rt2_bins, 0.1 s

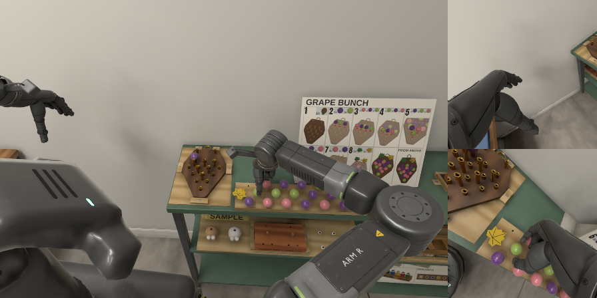R 478 -247 58, -31 -2 -95, 95 6 -31, 23, tips 15 20 125, 15 73 126, 6 43 74, -10 40 66, -21 39 59. L 466 332 290, 0 0 -100, -100 0 0, 96, tips 15 12 123, 21 -106 124, 4 -106 125, -13 -107 122, -28 -104 102. Base. Camera -26 -205 714, 71 10 -70, 11 -99 -2

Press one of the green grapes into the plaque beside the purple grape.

0 128 128 125 128 128 128 214 128 132 128 128 124 128 128 128 128 128 128 128 128 128 128 128 128 128 128 128 128 0 128 128 128 128 128 128 128 128 128 128 128 128 128 128 128 128 128 128
